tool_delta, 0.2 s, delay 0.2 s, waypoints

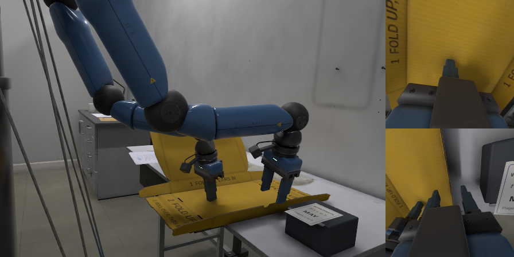R 237 288 755, -7 97 22, 48 22 -85, 52. L 75 350 860, 17 98 11, 52 0 -85, 0. Base. Camera 1087, 1 15 99, 100 -4 0

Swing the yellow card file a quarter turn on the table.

R548490504486494498501 L495501509499499500500 B500500500
